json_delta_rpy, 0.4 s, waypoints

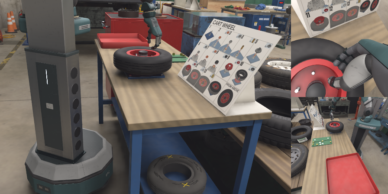R 49 -513 976, 32 33 -89, -45 -78 -44, 27, tips 16 26 124, 24 67 126, 7 69 125. Base. Camera -1267 -972 1261, 87 31 -39, 36 -93 5

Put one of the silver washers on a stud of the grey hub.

{"arm": {"position": {"x": -2.2, "y": -1.0, "z": 0.0}, "rotation": {"roll": 0.3, "pitch": -0.3, "yaw": -0.5}, "grip": 0.28, "thumb": {"thumb_x": 0.0, "thumb_y": 0.2, "thumb_z": 0.0}, "index": {"index_x": 0.1, "index_y": 0.1, "index_z": -0.7}, "middle": {"middle_x": 0.1, "middle_y": -1.2, "middle_z": -0.1}}, "base": {"forward": 0.8, "left": 0.0, "turn_left": 0.0}}
